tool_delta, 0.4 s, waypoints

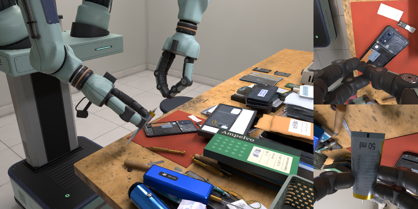R -29 316 593, 81 58 -11, -10 31 95, 29, tips 0 -28 159, 15 25 160, -15 23 161. L 42 289 741, -23 96 -18, 78 7 -63, 0, tips 0 6 175, 15 -18 178, -15 -4 175. Camera 399, 0 41 91, 100 -1 0

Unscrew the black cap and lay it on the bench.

R497481521501525522485t500511495i500492497m500491495 L547498515496527522501t500484492i500519492m500508496
